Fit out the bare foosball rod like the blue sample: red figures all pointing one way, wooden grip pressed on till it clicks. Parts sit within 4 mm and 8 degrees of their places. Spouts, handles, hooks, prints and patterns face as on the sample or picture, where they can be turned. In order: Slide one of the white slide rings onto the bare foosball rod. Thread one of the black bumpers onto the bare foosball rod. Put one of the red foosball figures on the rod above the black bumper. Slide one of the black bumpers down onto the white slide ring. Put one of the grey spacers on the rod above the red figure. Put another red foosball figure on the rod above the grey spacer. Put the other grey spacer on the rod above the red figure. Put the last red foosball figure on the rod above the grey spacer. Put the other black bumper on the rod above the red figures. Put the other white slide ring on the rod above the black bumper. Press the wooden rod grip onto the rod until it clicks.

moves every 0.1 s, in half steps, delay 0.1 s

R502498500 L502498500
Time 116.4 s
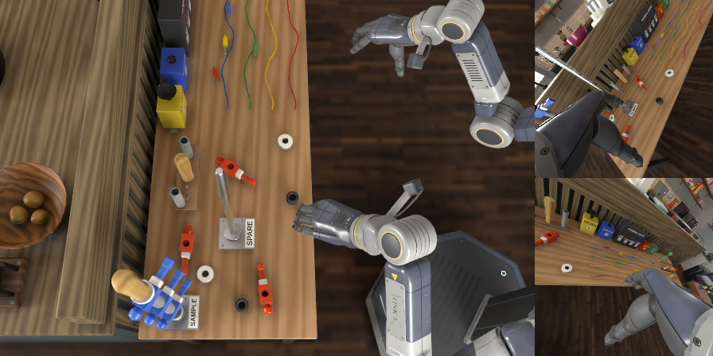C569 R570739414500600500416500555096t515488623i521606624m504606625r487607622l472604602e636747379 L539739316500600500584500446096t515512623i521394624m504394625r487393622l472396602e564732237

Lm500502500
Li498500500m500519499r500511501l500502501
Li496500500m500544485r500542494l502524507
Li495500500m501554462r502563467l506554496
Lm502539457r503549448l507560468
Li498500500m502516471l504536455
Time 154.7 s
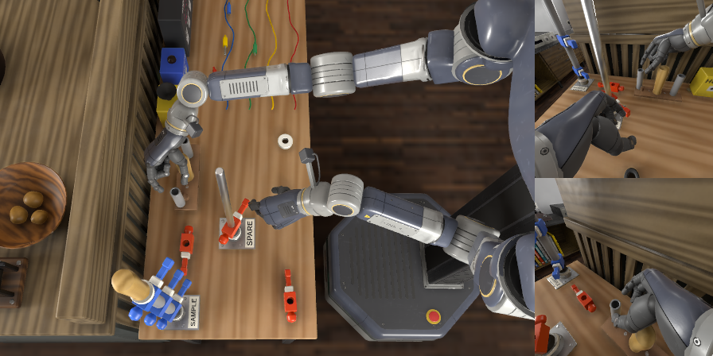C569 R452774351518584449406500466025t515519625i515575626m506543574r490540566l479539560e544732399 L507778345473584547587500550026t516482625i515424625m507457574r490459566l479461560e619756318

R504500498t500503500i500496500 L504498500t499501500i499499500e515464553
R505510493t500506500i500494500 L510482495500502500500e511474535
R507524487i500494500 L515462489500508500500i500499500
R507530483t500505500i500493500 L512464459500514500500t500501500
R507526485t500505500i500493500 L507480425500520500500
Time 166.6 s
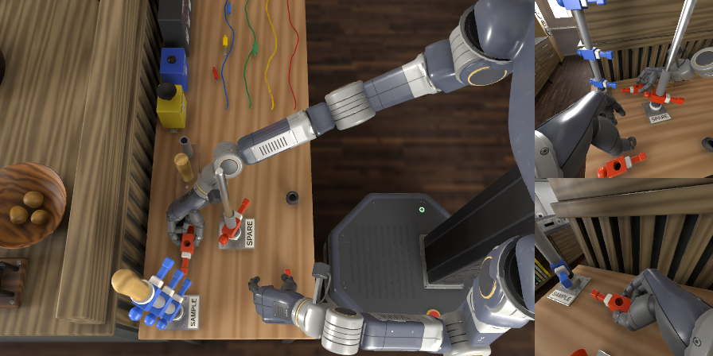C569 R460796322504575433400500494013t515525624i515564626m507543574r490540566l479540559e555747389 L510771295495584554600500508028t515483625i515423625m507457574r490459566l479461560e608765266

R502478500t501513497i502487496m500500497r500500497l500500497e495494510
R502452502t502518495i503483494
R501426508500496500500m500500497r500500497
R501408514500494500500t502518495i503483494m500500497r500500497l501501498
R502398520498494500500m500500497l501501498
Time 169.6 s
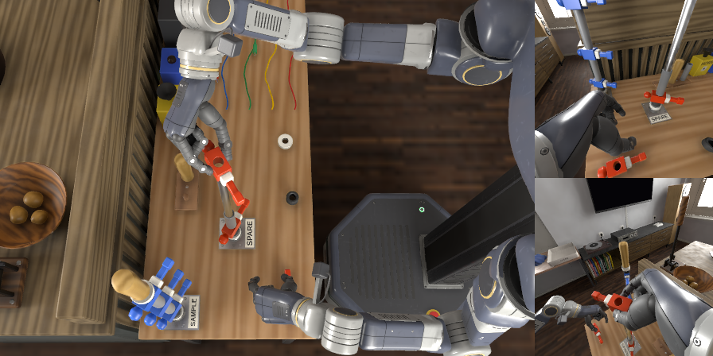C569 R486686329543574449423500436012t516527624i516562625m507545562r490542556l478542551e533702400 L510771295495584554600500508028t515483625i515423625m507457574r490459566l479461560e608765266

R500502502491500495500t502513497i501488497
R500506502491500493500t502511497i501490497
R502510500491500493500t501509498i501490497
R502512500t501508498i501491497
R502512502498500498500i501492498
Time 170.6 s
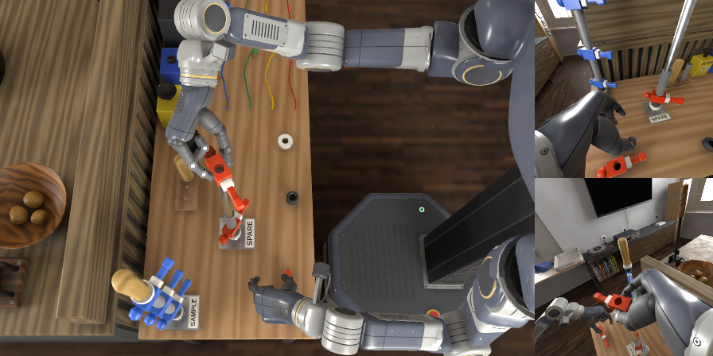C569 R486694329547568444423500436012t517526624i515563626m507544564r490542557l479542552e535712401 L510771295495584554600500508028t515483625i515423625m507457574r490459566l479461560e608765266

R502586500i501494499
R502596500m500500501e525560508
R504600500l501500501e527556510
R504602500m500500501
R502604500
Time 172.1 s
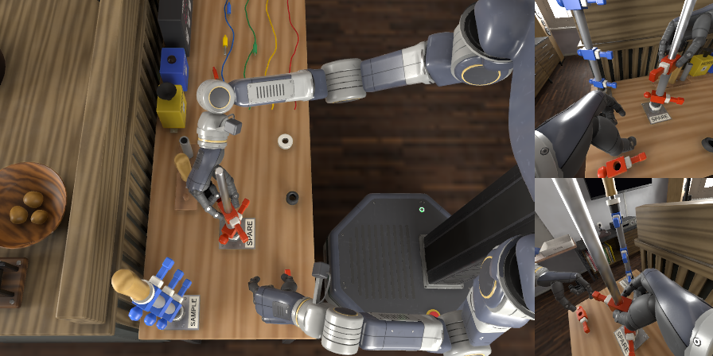C569 R486752329547568444424500436014t516525625i515565626m507544566r490542558l479541553e551741401 L510770295495584554600500509027t515482625i515423625m507457574r490459566l479461560e607764264

Rt500496500i500504500 L484444520
R500496502t500493500i500510499m500500502r500498503l500499502 L472428529500502500500
R493484511t500497500i500508499r500498504 L467422537500504500500
R486470521t500501500i500502500m499500506r500499502 L470426543500504500500
R483464530500506500500t499500500i500501500m499500506r500500502l500500502e485478517 L476436544500506500500e417454465
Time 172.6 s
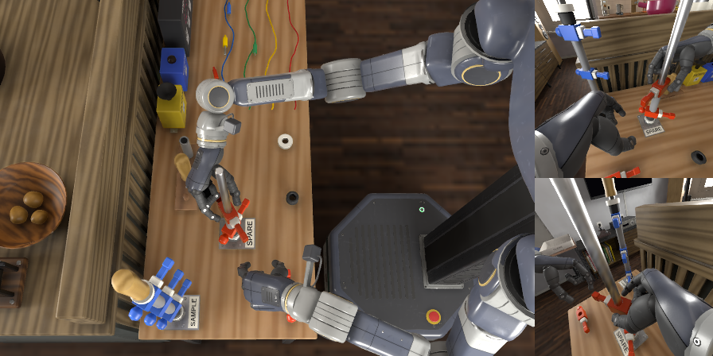C569 R485750331547568444423500436025t516519625i515574625m507544568r490541561l479540555e549739401 L503753303497584554600500506027t515482625i515424625m507457574r490459566l479461560e585754246

R481468536500514500500m500500505r500500502 L481450540500508502500e434460478
R484482542500522502500m500500502l500500502 L487474531502506502500
R488498547502530502500t500499500m500500501r500500502l500500502 L492492523502506500500
R490512549502534500500m500500501r500500502 L497502512
R492520549500536500500r500500502l500500502 L500510504
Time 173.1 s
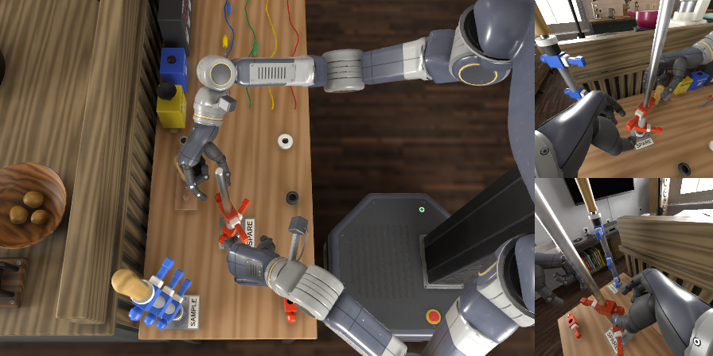C569 R479746342535569436412500452025t515519625i515575625m506544573r490541564l478540558e554742408 L498744312501584554600500499027t515482625i515424625m507457574r490459566l479461560e575748243

R496524549500536500500 L502522500
R496526549500534500500 L502532500
R496530547500534500500l501499501 L508530503500498502500
R496530547502534502500l501499500 L517524507500494500500
R496530547502534502500 L525514512500490500500
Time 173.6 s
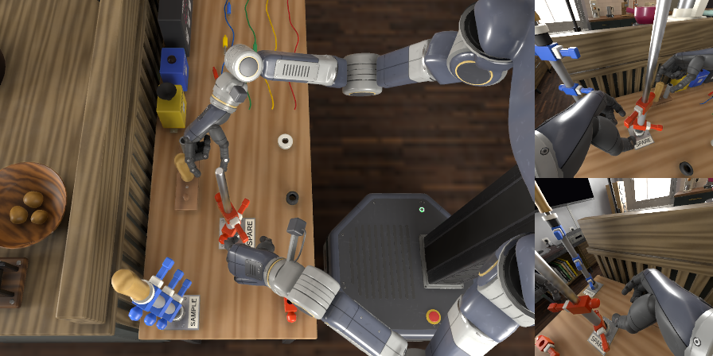C569 R476754355511569428401500484025t515519625i515575625m506544574r490540566l479539560e568752410 L499751312500584555600500501027t515482625i515424625m507457574r490459566l479461560e580753247

R496530547500534500500 L534504519500486500500
R496530547500536500500 L537498527498484500500
R496528545502536500500 L533498529498484500500e506512520
R494530545502534500500 L527500534500484500500e502510518
R494530545502534500500 L523500536500484500500
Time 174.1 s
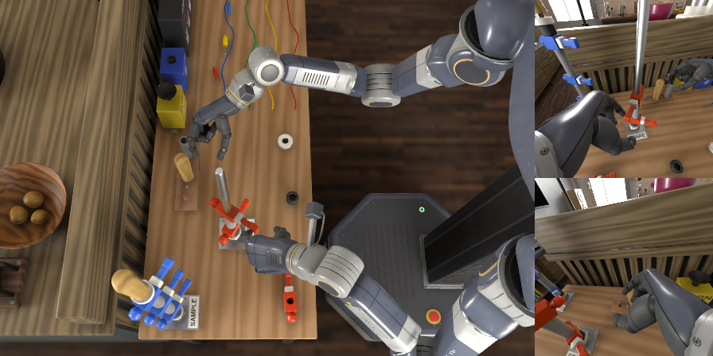C569 R474761367489569429401500515025t515519625i515575625m506544574r490540566l479539559e577758407 L507752318493584554599500513027t515482625i515424625m507457574r490459566l479461560e584757252

R496530545502534500500 L519498538500484500500
R496530545500536500500 L516498541500484500500
R494530543500536500500 L512500541500484500500
R493530539502534500500 L506500542500484500500
R491532537502534500500 L498500542500484500500
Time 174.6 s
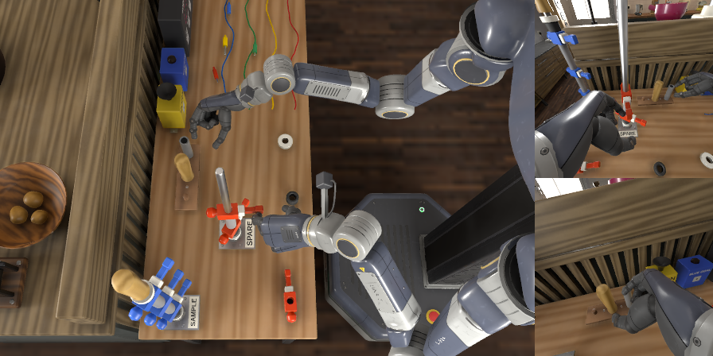C569 R471771381464570438413500550025t515519625i515575625m506544574r490540566l479539559e587763401 L511752330484584552595500530027t515482625i515424625m507457574r490459566l479461560e578758260

R489534531502534500500 L494500543500484500500
R488532523500532500500 L489500539500484500500e448482525
R487528515500528500500 L485498537500484500500e450480527
R488524503502520498500 L483498534500484500500e458480530
R488518497500514500500 L484498527500486500500e468484527
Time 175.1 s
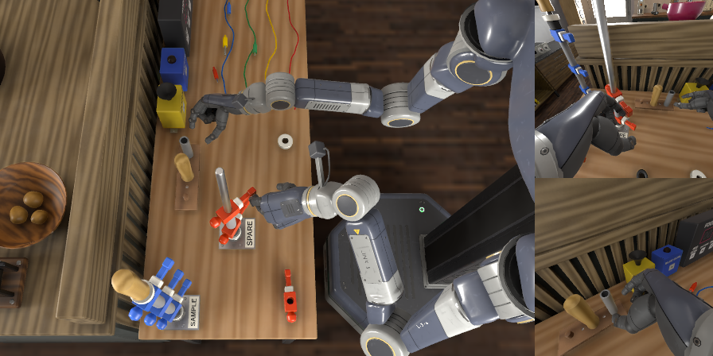C569 R467780388449571451431500572025t515519625i515575625m506544574r490540566l479539559e588764397 L507752341476584549589500545027t515482625i515424625m507457574r490459566l479461560e565753268

R491512495500510500500 L491498515e481492516
R495506494 L498498504
hold
hold
R502498500
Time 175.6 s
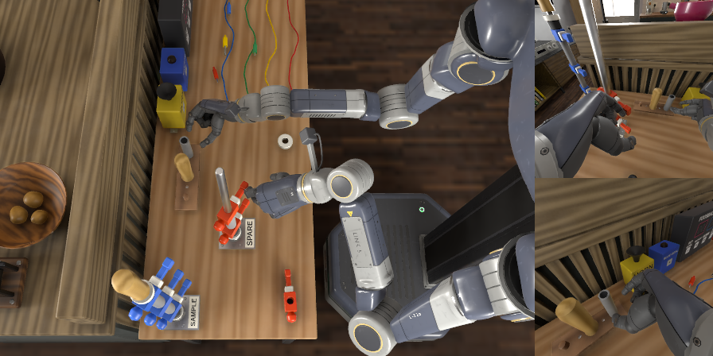C569 R465782387446571454435500576025t515519625i515575625m506544574r490540566l479539559e586763397 L505752344474584547587500549027t515482625i515424625m507457574r490459566l479461560e563752270

hold
hold
hold
L502500498
R502498498 L500500498
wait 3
R493508493 L508480503
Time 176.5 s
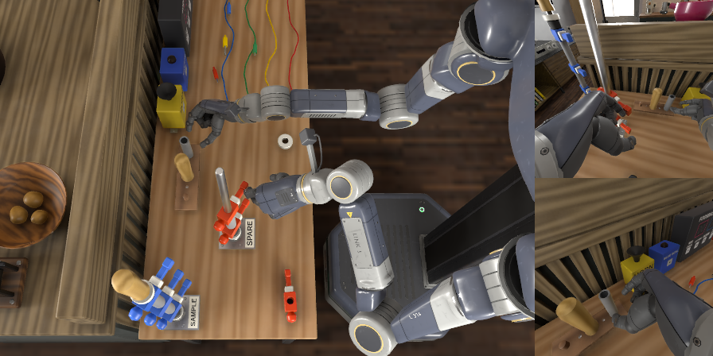C569 R465782387446571454435500576025t515519625i515575625m506544574r490540566l479539559e586763397 L505753344474584547587500549027t515482625i515424625m507457574r490459566l479461560e563752270

R485516485t500505500i500496500 L517462507t500501500i500499500
R482520481i500495500 L520460502500504500500
R482522481t500505500i500495500 L519468490500508500500
R482518483t500505500i500495500 L521490464500512502500
R485514485t500504500i500495500 L521516438502516502500e567532442
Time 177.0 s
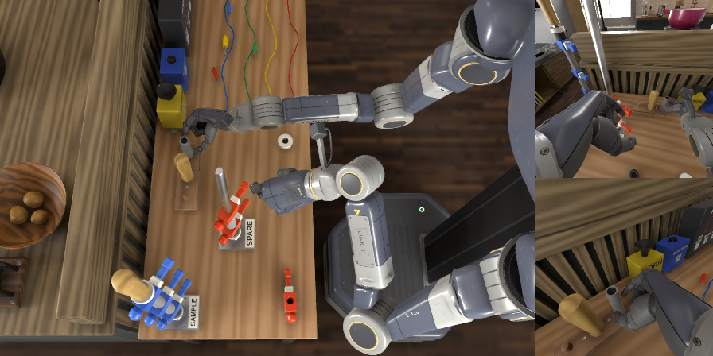C569 R460788383446571454435500576018t515524625i515570626m506544574r490540566l479539559e583762396 L509745343475584548589500545028t515483625i515423625m507457574r490459566l479461560e560750271

R493508491t500505500i500495500 L521536420502518500500
Rt500505500i500495500 L520546414502520500500e644558471
R502498500t500505500i500494500e497498506 L519548416502520500500e670560533
Rt500503499i500496499e497496506 L517548416500518500500e660546586
Rt501509497i502490497m500500498r500500499l500501499 L514550414500518500500
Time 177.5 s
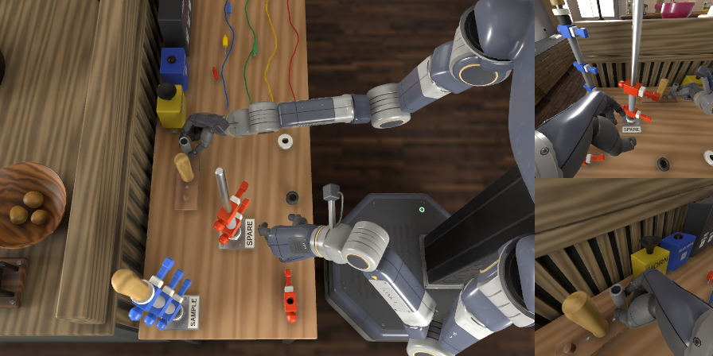C569 R458789381446571454435500576010t515529625i515564626m506544574r490540566l479539559e581762397 L514756321485583554596499529028t515483625i515423625m507457574r490459566l479461560e593764264

R502498500t501515495i502485495m500500497r500500497l500500497 L514552414500518502500
R500480500t502517494i503484494m500500497l501500497 L516554412498518502500
R502460498t502518495i503483494m500500497r500500497l501500497 L516554412498520500500
R504438498500498500500m500500497r500500497 L516556414500520500500
R504422496500494500500m500500497l500500498 L517556416500520500500
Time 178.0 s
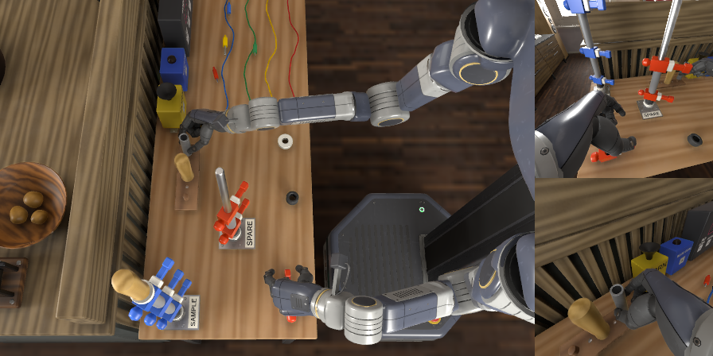C569 R458781381447571454435500576008t515530624i516563625m506544570r491540561l479539555e580761397 L519772295494582557600500510028t515483625i515423625m507457574r490459566l479461560e613766289

R507410489500490500500m500500497r499500497l500500498 L516554428500518500500
R512402481500486500500 L513554445500514500500
R518400474500482500500m500500497r500501497l500501498e474484518 L509548469500512500500
R521402470500480500500e470482521 L505536488498508500500
R523404466500478500500m500500497l500501498e465480517 L504524498498504500500
